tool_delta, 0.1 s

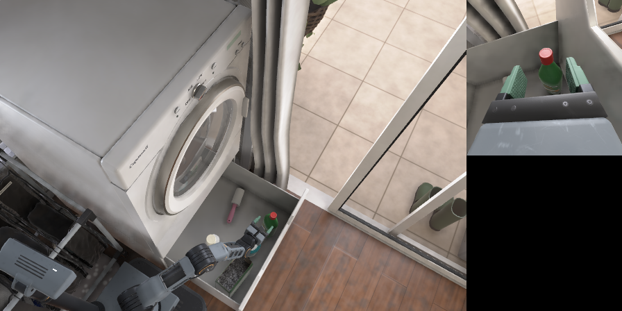R 221 1854 596, 62 27 73, 76 0 -65, 70. Camera 2212, 3 88 47, 100 -4 0

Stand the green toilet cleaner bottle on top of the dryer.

R494500509
